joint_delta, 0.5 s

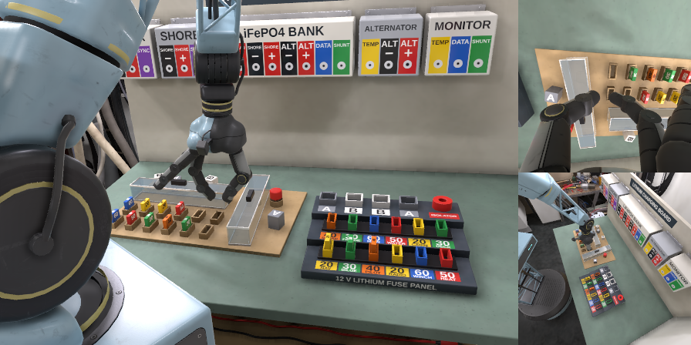R joints -4 35 32 121 -26 31 -65, 519 297 101, -5 7 -100, -48 87 9, 15, tips 0 -21 176, 30 125 157, 0 18 178, -30 124 157. Torso joints 495. Camera -12 -388 527, 63 66 -41, 70 -71 -6

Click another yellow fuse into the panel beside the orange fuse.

R349527477438499521627499t500500500i500499500m500500500r500500500
